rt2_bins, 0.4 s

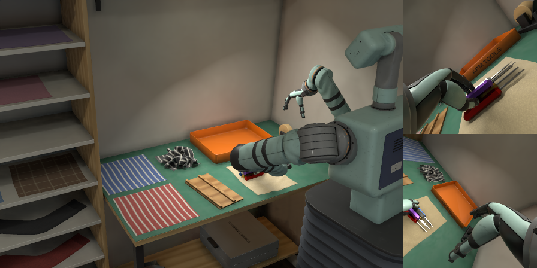R 505 -167 282, 0 0 -100, 100 0 0, 81, tips 13 -10 103, 18 89 104, 3 90 105. L 549 -10 36, 43 -11 -89, -90 4 -44, 14, tips 11 -26 104, 18 -53 105, 4 -54 105. Base. Camera -649 1158 1013, 72 -53 -44, -59 -81 2

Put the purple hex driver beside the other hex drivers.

0 128 128 128 128 128 128 0 128 128 128 128 128 128 128 128 128 128 128 128 128 128 128 196 128 130 128 128 126 128 128 127 128 128 128 128
